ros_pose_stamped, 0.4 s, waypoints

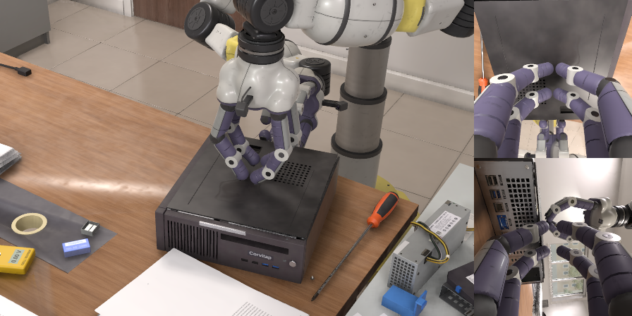R 782 190 120, 94 32 11, -10 -4 99, 14, tips 29 -20 235, 29 20 234, -29 20 234, -29 -19 234. L 944 243 132, 0 0 -100, 31 -95 0, 3, tips 30 17 232, 29 -12 233, -29 -14 232, -29 13 232. Camera 1924 924 930, -67 -50 -55, -61 79 2
right_pose: {position: {x: 0.7818, y: 0.1895, z: 0.1201}, orientation: {x: 0.388, y: 0.543, z: 0.606, w: 0.433}}
right_gripper: {position: 0.0139}
right_thumb: {thumb_x: 0.0294, thumb_y: -0.0198, thumb_z: 0.2346}
right_index: {index_x: 0.0295, index_y: 0.0198, index_z: 0.2342}
right_middle: {middle_x: -0.0295, middle_y: 0.0197, middle_z: 0.2342}
right_ring: {ring_x: -0.0295, ring_y: -0.0195, ring_z: 0.2343}
left_pose: {position: {x: 0.9441, y: 0.2428, z: 0.1315}, orientation: {x: 0.988, y: 0.156, z: 0.002, w: 0.000}}
left_gripper: {position: 0.0030}
left_thumb: {thumb_x: 0.0296, thumb_y: 0.0170, thumb_z: 0.2322}
left_index: {index_x: 0.0295, index_y: -0.0117, index_z: 0.2333}
left_middle: {middle_x: -0.0295, middle_y: -0.0142, middle_z: 0.2325}
left_ring: {ring_x: -0.0295, ring_y: 0.0129, ring_z: 0.2325}

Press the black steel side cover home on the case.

right_pose: {position: {x: 0.7756, y: 0.1877, z: 0.1201}, orientation: {x: 0.389, y: 0.542, z: 0.606, w: 0.434}}
right_gripper: {position: 0.0147}
right_thumb: {thumb_x: 0.0294, thumb_y: -0.0205, thumb_z: 0.2346}
right_index: {index_x: 0.0295, index_y: 0.0201, index_z: 0.2344}
right_middle: {middle_x: -0.0295, middle_y: 0.0200, middle_z: 0.2343}
right_ring: {ring_x: -0.0295, ring_y: -0.0195, ring_z: 0.2342}
left_pose: {position: {x: 0.9440, y: 0.2428, z: 0.1474}, orientation: {x: 0.988, y: 0.156, z: 0.002, w: 0.001}}
left_gripper: {position: 0.0537}
left_thumb: {thumb_x: 0.0296, thumb_y: 0.0524, thumb_z: 0.2354}
left_index: {index_x: 0.0295, index_y: -0.0515, index_z: 0.2369}
left_middle: {middle_x: -0.0295, middle_y: -0.0526, middle_z: 0.2358}
left_ring: {ring_x: -0.0295, ring_y: 0.0522, ring_z: 0.2359}
